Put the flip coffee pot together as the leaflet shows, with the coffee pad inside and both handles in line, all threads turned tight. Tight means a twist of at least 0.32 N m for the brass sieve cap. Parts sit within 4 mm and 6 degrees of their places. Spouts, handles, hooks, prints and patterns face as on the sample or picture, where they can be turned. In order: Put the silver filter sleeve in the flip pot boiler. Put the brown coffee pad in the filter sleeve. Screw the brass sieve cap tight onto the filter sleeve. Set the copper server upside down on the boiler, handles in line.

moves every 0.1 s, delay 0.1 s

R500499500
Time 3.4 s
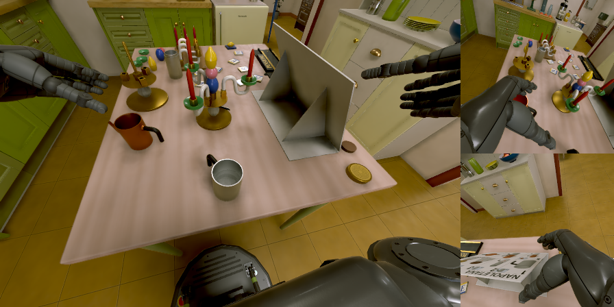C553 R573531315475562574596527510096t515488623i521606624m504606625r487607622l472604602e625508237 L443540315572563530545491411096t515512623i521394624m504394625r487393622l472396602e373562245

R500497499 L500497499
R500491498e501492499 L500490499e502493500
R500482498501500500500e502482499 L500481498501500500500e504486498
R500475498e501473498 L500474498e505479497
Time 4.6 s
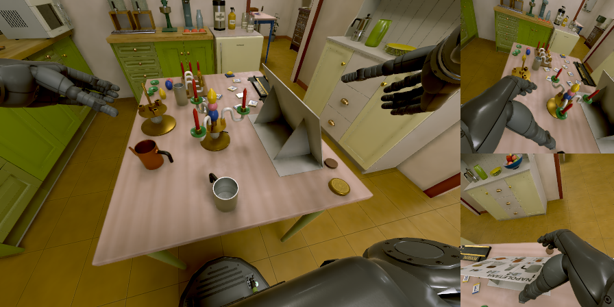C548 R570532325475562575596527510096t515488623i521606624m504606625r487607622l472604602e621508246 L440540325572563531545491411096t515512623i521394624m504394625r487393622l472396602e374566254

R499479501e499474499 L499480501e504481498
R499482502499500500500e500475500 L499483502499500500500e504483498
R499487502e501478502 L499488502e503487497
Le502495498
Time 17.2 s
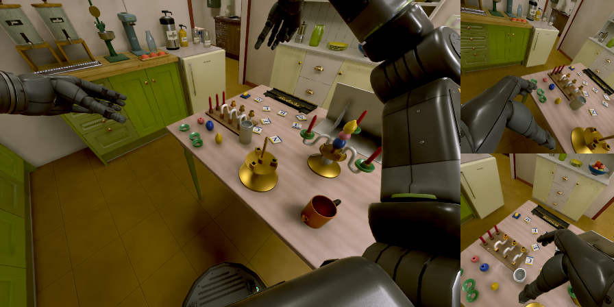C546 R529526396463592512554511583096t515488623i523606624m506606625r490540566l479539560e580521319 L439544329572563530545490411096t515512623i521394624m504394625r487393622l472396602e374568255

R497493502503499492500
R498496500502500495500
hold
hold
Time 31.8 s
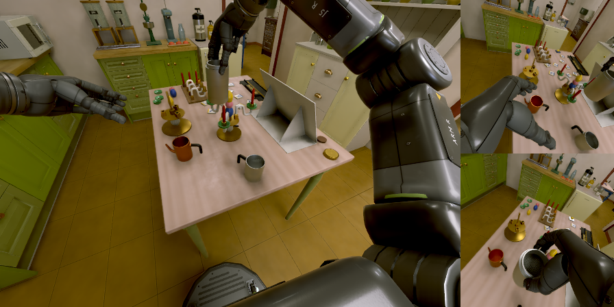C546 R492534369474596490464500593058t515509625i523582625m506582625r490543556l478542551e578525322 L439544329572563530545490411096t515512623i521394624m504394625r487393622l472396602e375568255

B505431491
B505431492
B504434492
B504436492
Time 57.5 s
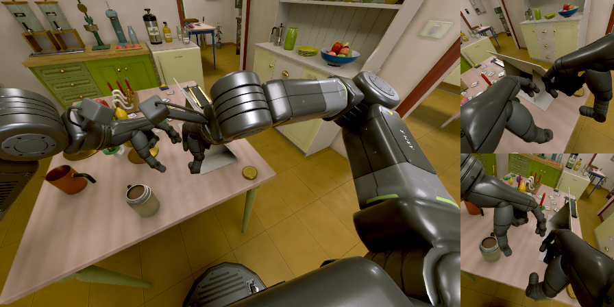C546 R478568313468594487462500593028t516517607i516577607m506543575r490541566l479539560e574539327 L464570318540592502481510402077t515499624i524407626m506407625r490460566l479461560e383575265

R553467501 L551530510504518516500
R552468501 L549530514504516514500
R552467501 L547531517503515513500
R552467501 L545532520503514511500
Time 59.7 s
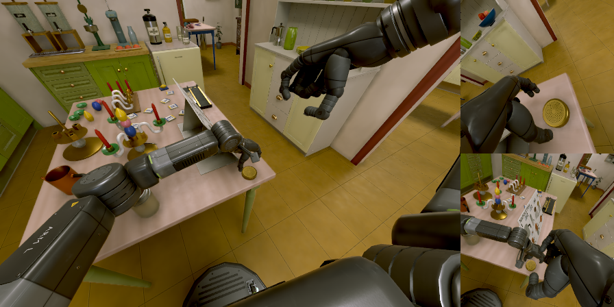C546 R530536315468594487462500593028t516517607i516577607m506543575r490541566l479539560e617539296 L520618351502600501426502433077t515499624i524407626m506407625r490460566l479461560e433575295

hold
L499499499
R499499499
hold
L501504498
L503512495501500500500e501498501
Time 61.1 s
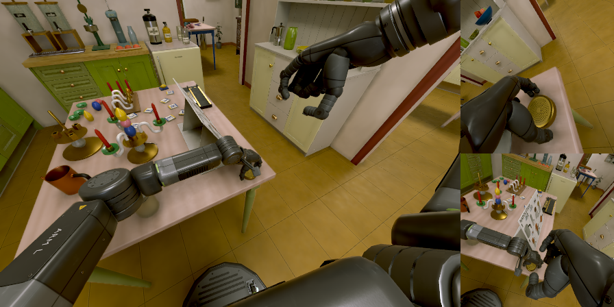C546 R530536314468594487462500593028t516517607i516577607m506543575r490541566l479539560e616539297 L522630349502600502426503433077t515499624i524407626m506407625r490460566l479461560e434579294

Rt501498504i499503506
Rt503491512i498512514
Rt501482516i499522515 Lt500500501
Rt497476511i500523508
Rt499482504i501514502
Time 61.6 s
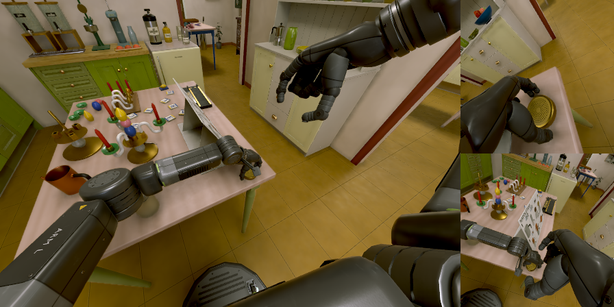C546 R530536314468594487462500593045t518507619i514591622m506543575r490541566l479539560e617539297 L522630349502600502426502433077t515499624i524407626m506407625r490460566l479461560e434579294

Rt499490500i501506500
Rt500496499 Lt500501500
hold
Rt499506501i500497501 Lt500500499i500502500m500503500
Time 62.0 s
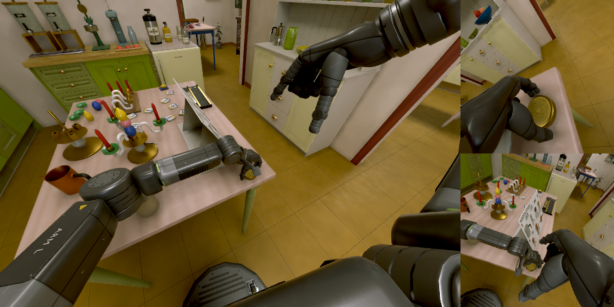C546 R530536314468594487462500593071t516488623i515606624m506543575r490541566l479539560e616539297 L522630349502600502426502433077t515499625i524407626m506407625r490460566l479461560e434579294

Rt500508502i500495502 Lt500498500i500504500m500505500
Ri500495501 Lt500497500i500504500m500505500
Rt500502501 Lt500495500i500504500m500505500
Rt500508502i500491502m500500499r500500499l500500499 Li500505500m500505500
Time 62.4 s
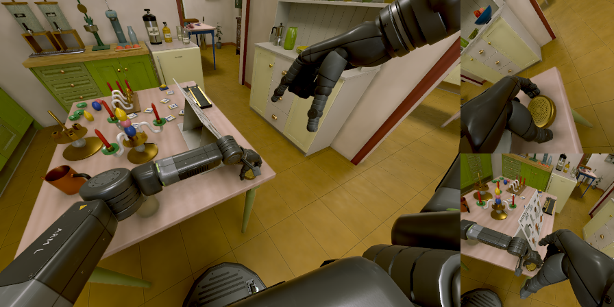C546 R530536314468594487462500593062t515494624i515600625m506543575r490541566l479539560e617539297 L522630349501600502426502433073t515499624i524410626m506411625r490460566l479461560e434579294

Rt500498500i500499500m500500499r500499500l500501500 Lt500495500m500505500
Rt500499500i500496501l500501500 Lt500494500i500505500m500505500
Rt500511501i500486501m500500498r500500498l500500498 Li500505500m500505500
Rt500527502i501472500m500500497r500500497l500500497 Lt500493500i500505500m500505500
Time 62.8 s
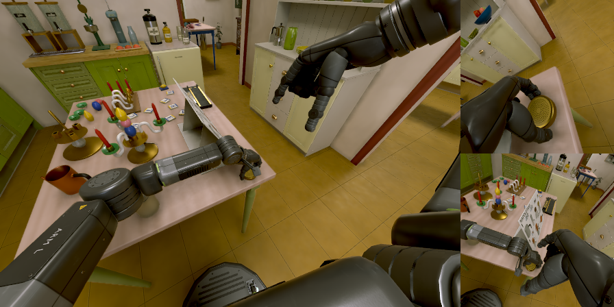C546 R530536314468594487462500593058t515496625i515596626m506543574r490540566l479540559e617539297 L522630349501600502426502433066t515498624i524416625m506417625r490460566l479461560e434579294

Rt501529501i502472499m500500497r500500497 Lt500493500i500505500m500505500
Rt500487497i500516498m500500502r500500502l500500502 Lt500498501i500505500m501500500
Rt500486497i499518499m500500502r500500502l500500502 Li500501500
Rt499482497i498521498m500500503 Lt500492500i500501499m500503499r500500499
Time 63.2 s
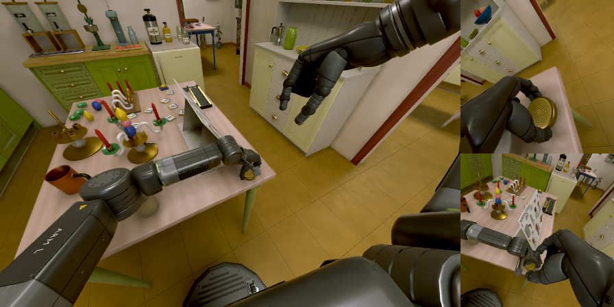C546 R530536314468594487462500593025t516518627i517573627m506543571r491540563l479540557e617539297 L522630349501600502426502433061t515497624i524421626m506421626r490460566l479461560e434579294

Rt499490499i499511499r500500501l500500501 Lt501487500i499503500m500506499r500500497l500500498
Rt500492499 Li499504500l501500497
Lr500500497
L499499500r500500497l501500497
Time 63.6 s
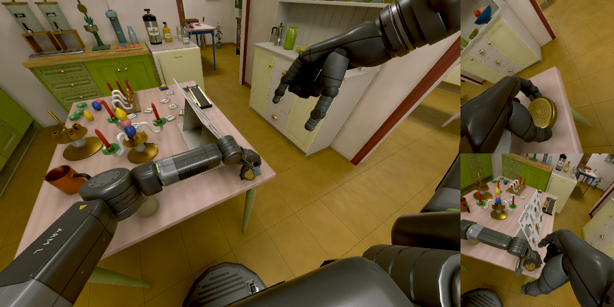C546 R530536314468594487462500593058t515498625i515597626m506543574r491540566l479539559e617539297 L522630349501600502426502433060t515497624i524421626m506421625r490460564l479461558e434579294

Rt500499500 L499493500r500500497
L499484499r500500497l500500497
L495472495501496499500
L489466490501492498500r500499497l500499498
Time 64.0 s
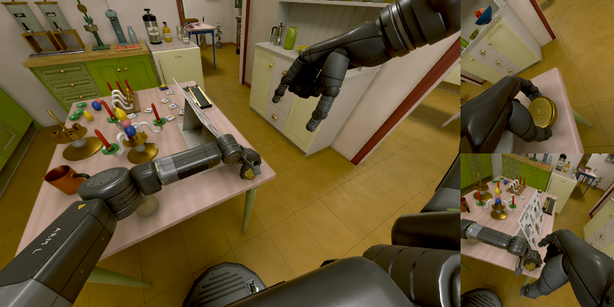C546 R530536314468594487462500593060t515496624i515598626m506543574r491540566l478539560e616539297 L522628349502600502426503433060t515496624i524421626m507421626r490460561l479461555e434578294

L478468480501483496500
L468475470501475494500
L460480466500469493500m499505499r499499498l500499499e462505487
L458483468499468494500e468505487
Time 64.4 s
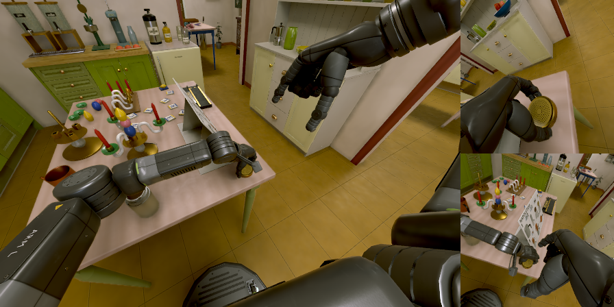C546 R530536314468594487462500593060t515496624i515598626m506543574r491540566l478539560e616539297 L514616342506600504442507419060t515496624i524421626m507421626r490459558l479460553e423576293

L457485471498468495500e473505487
R498500500 L456487473497468495500i500504499r500499499l500499499e477505487
R491505500499501501500 L454487475495468496500
R480512501498501502500 L452487477494468496500
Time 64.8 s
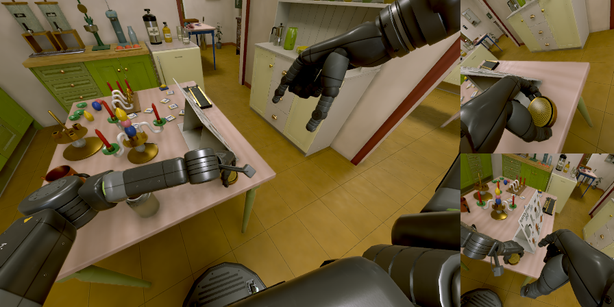C546 R530536315468594487462500593060t515496624i515598626m506543574r491540566l478539560e617539297 L498610331512599507483509402060t515495624i524421626m505421626r490458557l478459552e411578287

R468521503495503503500 L450485479493469497500
R458527505492504504500 L449485480493469497500e480490492
R452531507488507503500 L448484481492469498500e476472495
R450532508484510501500 L448482482492468499500e474459495
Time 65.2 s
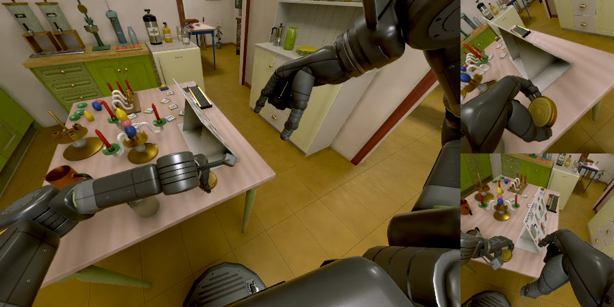C546 R519544316464592482465505594060t515496624i515598626m506543574r491540566l478539560e612539303 L479605323516599505526501403059t515495624i524421625m505421626r490458556l478459551e402578283

R449531508481514500500 L448480483492469500500e474453492
R449531506481517500500 L448480483493469501500e473451488
R450533502485517502500 L448482483493470502500e476451485
R451534498490517504500 L448483483493469503500e478453482
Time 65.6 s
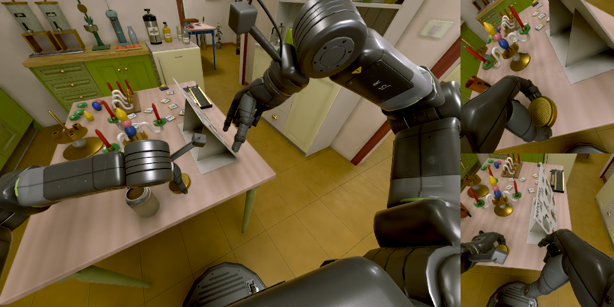C546 R499556319459585467482528594060t515496624i515598626m506543574r491540566l478539560e596540317 L459598316515599503564492424059t515495624i524421625m505421626r490458556l478459551e392561279

R454535494496516508500 L448487483494469505500e480454479
R456536491501515511500 L448492483495469507500e483457478
R459539488505514514500 L451501484497472509500t499489500m501505499r500499499e489464481
R461541487508514516500 L457508486497475509500e493471485
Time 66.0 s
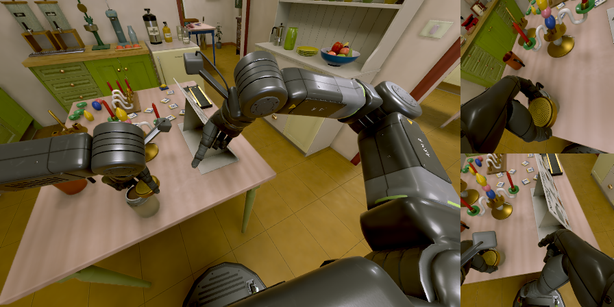C546 R479571318444578471499535594060t515496624i515598626m506543574r491540566l478539560e581544325 L438593309509600501590493457059t515495624i524421625m506421626r490458556l478459551e384543271

R463543485511514518500 L467510490498481508500e498477491
R465543484512513519500 L477508493499486506500e502483496
R475534486511510516500e462539502 L488505496500493504500e502491499
R485522490508507512500e474524500
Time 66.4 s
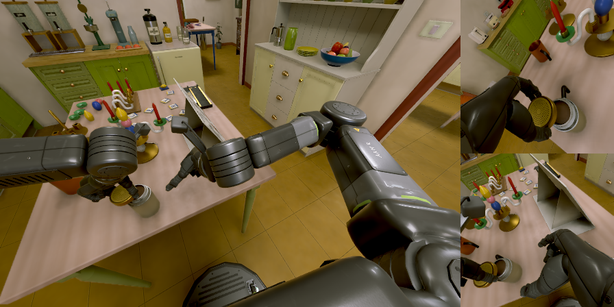C546 R463588313424565492510524597060t515496624i515598626m506543574r491540566l478539560e565558330 L423597305498600500599502484059t514495624i524421625m506420626r490457556l478458551e382534266

R490514492507506509500e477507501
R489515489506505508500e463469504 Lt501490500
R488515488505504508500e444423501
R490516493505505508500e421395484
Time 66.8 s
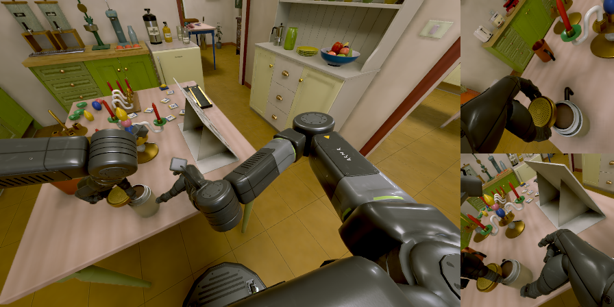C546 R456595310416553505516516598060t515496624i515598626m506543574r491540566l478539560e552560330 L422597305497600500599503486060t514495624i524421625m506420626r490457556l478458551e382533266

R492520497507507508500e405414464
R492524496509509510500e404459456
R489525493510509512500e419505461 L501498499500500500500
R488526491510508512500e439531471
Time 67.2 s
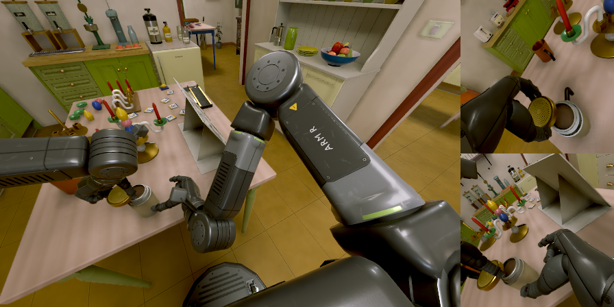C546 R452603308410541517522508597060t515496624i515598626m506543574r491540566l478539560e519530320 L422597305497600500599503486060t514495624i524421625m506420626r490457556l478458551e383533266

R490522491509507511500e457538477
R493515492506505508500e474530485
R497508495
Lt502490500m499505499
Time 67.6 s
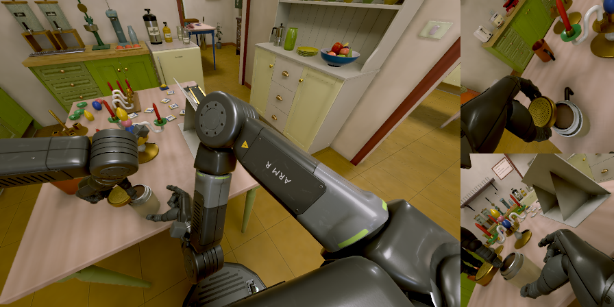C546 R448611306408525529530500595060t515496624i515598626m506543574r491540566l478539560e499542310 L422597305497600500599503486060t514495624i524421625m506420626r490457556l478458551e383533267

hold
hold
hold
hold
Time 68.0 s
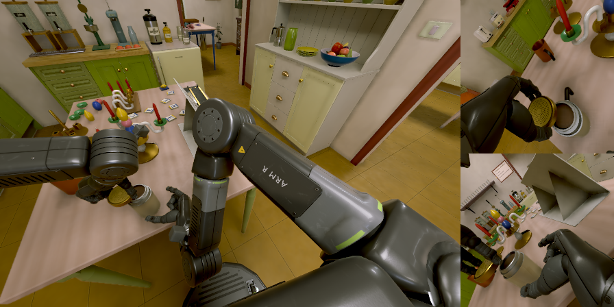C546 R447612305408524530530500595060t515496624i515598626m506543574r491540566l478539560e499543310 L422597305497600500599503486059t516495624i524421625m506421626r490457556l478458551e383533267

R502499499 L502499499
R503499499 L503499499
Lt499490500
R502499500
hold
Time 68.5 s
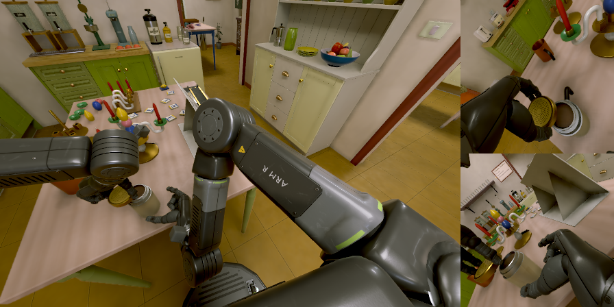C546 R448612305408524530530500595060t515496624i515598626m506543574r491540566l478539560e499543310 L423597305497600500599503486059t516495624i524421625m505421626r490457556l478458551e383533267

hold
R493498502 L507502507499500500500e507494507
R485497505 L512506515498500499500e515490514
R479496507e500499500 L513509518497499499500e519488517
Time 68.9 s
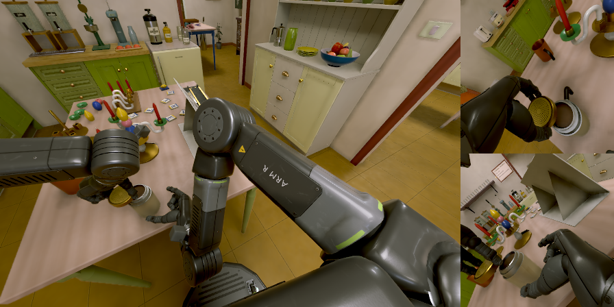C546 R447612306408524530530500595060t515496624i515598626m506543574r491540566l478539560e499543310 L424598306497600499599503486059t515495624i524421625m505420626r490457556l478458551e384532268

R478497508e501501501 L510511514e516489513
R479499507e500503500 L506510507e511492508
R482500505e498503499 L503507501e506496504
R485500503e498503499 L501503499e502497501
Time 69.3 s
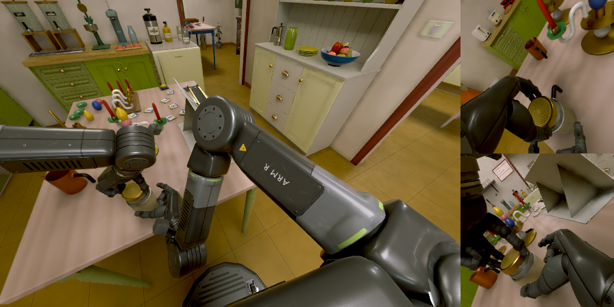C546 R438611309408524530531500595060t515496624i515598626m506543574r491540566l478539560e499543310 L427602311498600496599502487059t515495624i524421625m505420626r490457556l478458551e390528273

R488500503
R494500502
hold
hold
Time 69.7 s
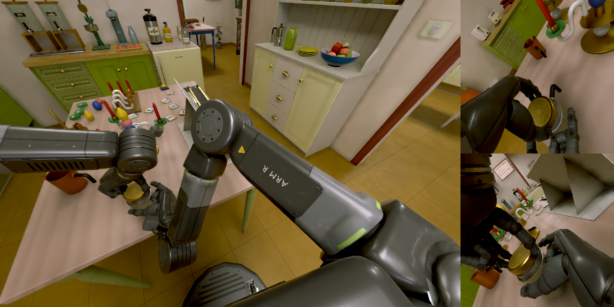C546 R433612310408524530531500595060t515496624i515598626m506543574r491540566l478539560e498544310 L427603312498600497599502487059t515495624i524421625m505421625r490457556l478458551e391527274

hold
Rt500506500i500496500 L502500499t500485500i499507500m501508499r500500501
Lt500478498i499510499m501511497
Rt500505500 L501501499
Rt500505500i500497499 Lt500478498i499511499m500512497
Rt500505500 L501501499r500500499
Rt500505500i500496500 L501502499i499510499m500511498
Rt500499500i500494500
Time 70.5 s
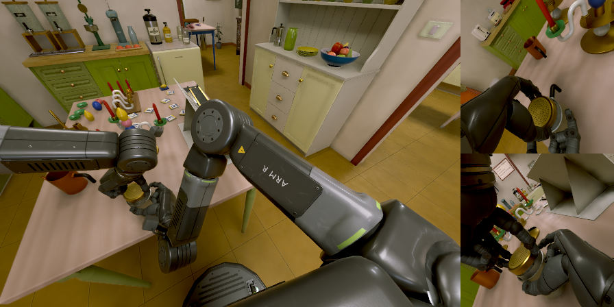C546 R432612310408524530530500595048t515504624i515591625m506543574r491540566l478539560e498544310 L427604312498600497599502487058t515495624i524421625m506421625r490457556l478458551e391528274

Rt500499500i500494500 L501503499499502500500
Ri500495500 L502503500499511500500
Rt500505500 L502503500500522500500
Rt500513500i501489500m500500498r500501498l500500498 L502503500500536500500
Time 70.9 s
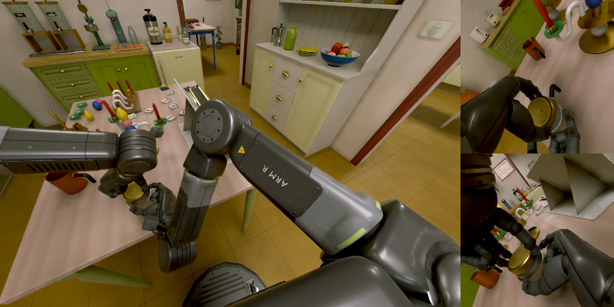C546 R432612311408524530531500595046t515503624i515586625m506543574r491540566l478539560e498544310 L427604312498600497598502482058t514494624i524421625m506421625r490457556l478459551e391528274

Rt501521499i502481499m500500497r500500497 L502503499500546500500e477499472
Rt501521499i502479498m500500497l501500497 L502503499499554500500t503478499
Rt501522499i502478498m500500497r500500497 L503503499499557500500e466503452
Rm500500497r500500497l501501498 L503503498500559500500
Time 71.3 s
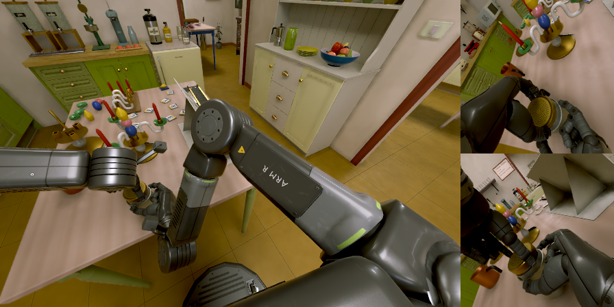C546 R432612310408524530531500595043t515506624i515585625m506543571r491540563l479540557e498544310 L427604312496600499573502431058t514495624i524422625m506421625r490457556l478459551e382527263

Rm500500497l500500498 L504503498500558500500e469512444
Rt501521498m500500497r499500497l500500498 L503503498500554500500e477511450
L503503497499549500500e486503461
Rm500500497r500501497l500501498 L503503497500544500500e493497472
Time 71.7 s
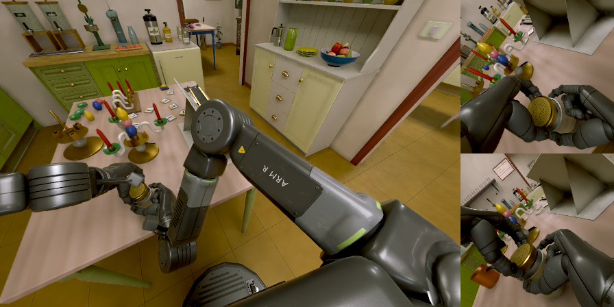C546 R433612311408524530530500595043t515506625i515585625m506543568r490540560l479540555e498544310 L429604313496600501504502400058t515494624i524421625m506421625r490457556l478459551e371530243

L502503497500538499500
Rm500500497r500501498l500501498 L502503498500534499500e498500490
L501503498499531500500e495511494
Rm500501498r499501499l500501498 L501503498500531500500e493522496
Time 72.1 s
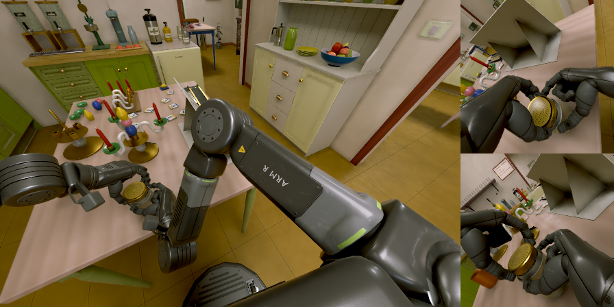C546 R433611310408524530530500595043t515506624i515585625m506544564r490541557l478541552e498544310 L429603312498600503451502413058t515494624i524421625m506421625r490457556l478459551e369528235

L501503498500533500500e493530500
L501503498499534500500e495532506
Rt502523498m500501500r500502499 L501503497499538500500e497534512
L500503497499545500500
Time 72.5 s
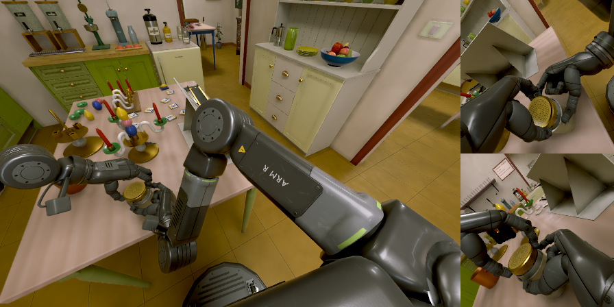C546 R433611310408524530531500595044t515506624i515584625m506544563r490542556l478542551e498544310 L429603312499600504419502441058t515494624i524421625m506421625r490457556l478459551e367537236

L500503497500552500500
L500503497500557500500
L500503497499558500500
L500503497499559500500
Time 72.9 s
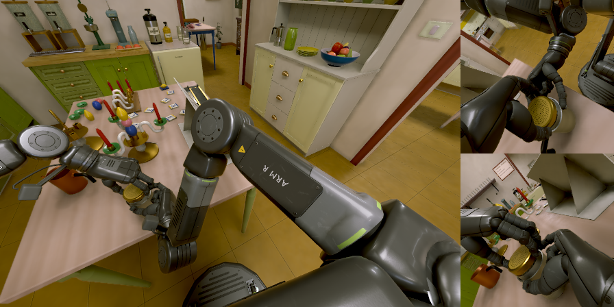C546 R433611310408524530530500595044t515506624i515584625m506545563r490543556l478542550e498544310 L429603311502600505400501504058t515494624i524421625m506421625r490457556l478459551e369545247

L499503498499559500500e525504547
L499503498499559501500e528494544
L499503499500559501500
L499503499500557501500e527494534
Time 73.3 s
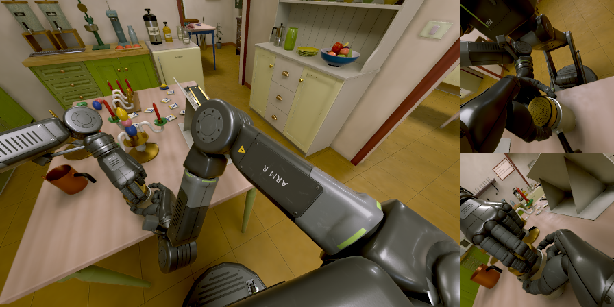C546 R433612310408524530530500595044t515506624i515584626m506545563r490543556l478542550e498544310 L429604310505600502433502575058t515494624i524421625m506421625r490457556l478459551e379546264

L499503499499553501500e524492527
L499502500499543501500e521486521
L499502500500532501500
L500502499500517501500
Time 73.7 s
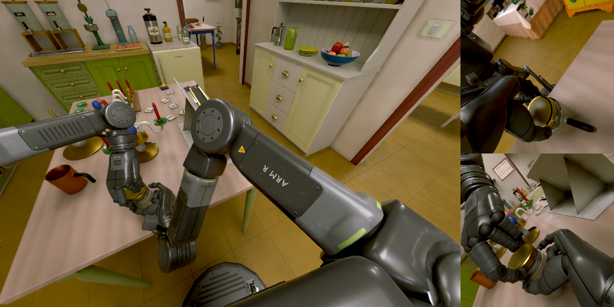C546 R432611310408524530531500595044t515506624i516584626m506545563r490543556l478542550e498544310 L428603310504600498498502600058t516495624i524421625m506421625r490457556l478459551e388542275

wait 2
L500501499t500484499i499507499m500507498
L501500499t500495500i500502500m500502500
L501498499t500501500i500499500m500499500
L501497499500499500500t500501500i500499500m500499500
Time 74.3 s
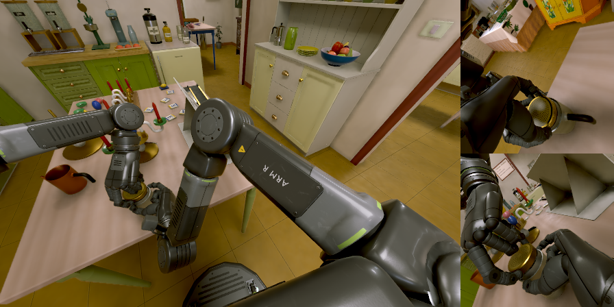C546 R432611310408524530531500595044t515506624i515584626m506545563r490543556l478542550e498544309 L428603310503600498513502599059t515495624i524421625m506421625r490457556l478459551e390540276

L501497500500490501500t500501500i500498500m500498500
L502498501500479501500t500502500i500497500m500498500e495499495
L502499502499465502500t500505500i500492500m500493500r500501502l500501501
L502499502499454502500t500503500i500492500m500492500r500501504l500501503
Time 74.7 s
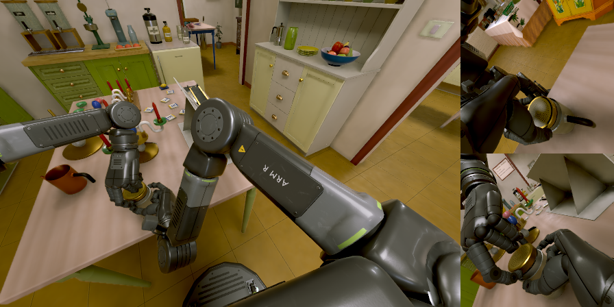C546 R433611310408524530530500595044t515506624i516585626m506545563r490543556l478542550e498544309 L428603310503600498499502600064t515498624i524418625m506418625r490457556l478459551e389541275

L502499501499447502500t500499500e479502477
L501499500500443501500t500496500r500501506l501501505
L501498499500442500500t500496500r500500504e471499460
L501499498500442499500r500500503l500500503
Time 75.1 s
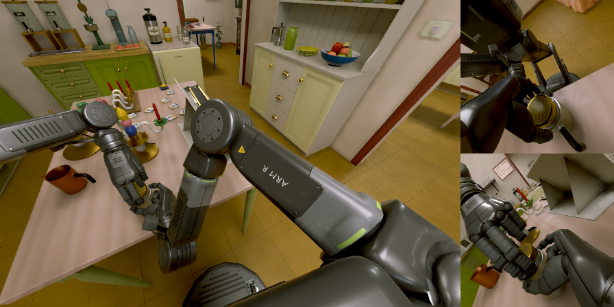C546 R433612310408524530530500595044t515506624i516585626m506545563r490543556l478542550e498544309 L428603311501600498435502576073t515499624i524411625m506411625r490459561l478460555e381542267

R501498499 L501498498501442499500r500500502l500500502e474498450
L501499498501443500500l500500502
L501498498501444500500r500500502
Rt503522498i501479497 L502498499500445500500r500501501e487491456
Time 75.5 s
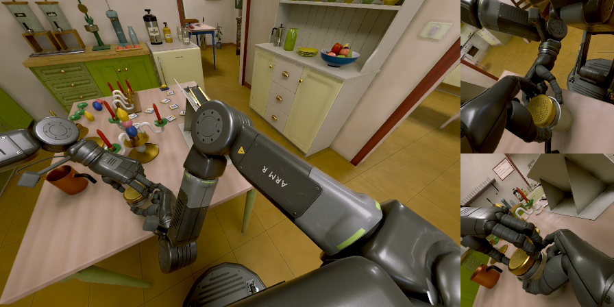C546 R433612310408524530530500595044t515506624i516585626m506545563r490543556l478542550e498544310 L428604311502600500400502506071t515497624i524411625m506410625r490459564l478460558e371542249

L502498499501451500500r500501501l501501501
L502498499501459500500e497484475
L502499499500464499500
L502499499500466499500
